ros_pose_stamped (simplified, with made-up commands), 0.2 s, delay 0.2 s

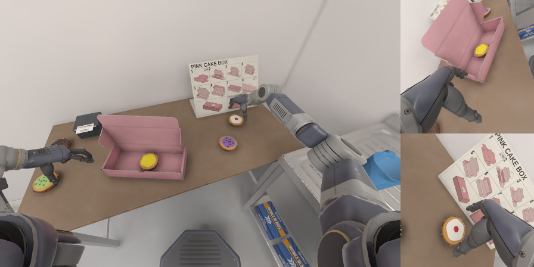R 712 -205 90, 12 -6 -99, 81 58 6, 96, tips 15 -13 123, 24 102 126, 6 106 125, -10 40 66, -22 39 60. L 352 463 134, 0 0 -100, -74 67 0, 96, tips 15 12 123, 24 -106 124, 6 -106 125, -10 -40 67, -22 -39 59. Base. Head 0 50. Camera 110 1 630, 64 0 -77, 0 -100 0
right_pose: {position: {x: 0.7117, y: -0.2047, z: 0.0903}, orientation: {x: 0.456, y: 0.887, z: 0.000, w: 0.070}}
right_gripper: {position: 0.0960}
right_thumb: {thumb_x: 0.0147, thumb_y: -0.0127, thumb_z: 0.1228}
right_index: {index_x: 0.0238, index_y: 0.1016, index_z: 0.1256}
right_middle: {middle_x: 0.0064, middle_y: 0.1063, middle_z: 0.1253}
right_ring: {ring_x: -0.0097, ring_y: 0.0401, ring_z: 0.0662}
right_little: {little_x: -0.0216, little_y: 0.0387, little_z: 0.0597}
left_pose: {position: {x: 0.3519, y: 0.4626, z: 0.1342}, orientation: {x: -0.407, y: 0.913, z: 0.000, w: 0.001}}
left_gripper: {position: 0.0960}
left_thumb: {thumb_x: 0.0153, thumb_y: 0.0119, thumb_z: 0.1228}
left_index: {index_x: 0.0238, index_y: -0.1057, index_z: 0.1243}
left_middle: {middle_x: 0.0064, middle_y: -0.1059, middle_z: 0.1255}
left_ring: {ring_x: -0.0102, ring_y: -0.0401, ring_z: 0.0666}
left_little: {little_x: -0.0218, little_y: -0.0391, little_z: 0.0592}
base: {forward: 0.0000, left: 0.0000, turn_left: 0.000}
head: {pan: -0.001, tilt: 0.874}

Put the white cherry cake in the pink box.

right_pose: {position: {x: 0.7132, y: -0.2060, z: 0.0755}, orientation: {x: 0.456, y: 0.887, z: 0.000, w: 0.069}}
right_thumb: {thumb_x: 0.0148, thumb_y: -0.0126, thumb_z: 0.1224}
right_index: {index_x: 0.0241, index_y: 0.1057, index_z: 0.1240}
right_middle: {middle_x: 0.0064, middle_y: 0.1062, middle_z: 0.1248}
right_ring: {ring_x: -0.0097, ring_y: 0.0400, ring_z: 0.0662}
right_little: {little_x: -0.0214, little_y: 0.0388, little_z: 0.0597}
left_pose: {position: {x: 0.3520, y: 0.4626, z: 0.1342}, orientation: {x: -0.407, y: 0.913, z: 0.000, w: 0.000}}
left_thumb: {thumb_x: 0.0152, thumb_y: 0.0122, thumb_z: 0.1237}
left_index: {index_x: 0.0238, index_y: -0.1055, index_z: 0.1244}
left_middle: {middle_x: 0.0065, middle_y: -0.1060, middle_z: 0.1255}
left_ring: {ring_x: -0.0103, ring_y: -0.0401, ring_z: 0.0664}
left_little: {little_x: -0.0212, little_y: -0.0394, little_z: 0.0589}
base: {forward: 0.0000, left: 0.0002, turn_left: 0.000}
head: {pan: 0.001, tilt: 0.874}
